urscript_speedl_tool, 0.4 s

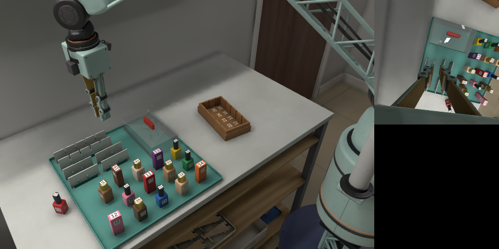R -292 651 850, 2 100 1, 71 -1 -71, 20. Base. Camera 827, -1 64 77, 100 2 0

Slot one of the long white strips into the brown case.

speedl(in_tool([-0.184, -0.041, 0.118, 0.00, 0.00, 0.28]), a=5)
rq_move(226)
set_base([0.000, 0.000, 0.000])
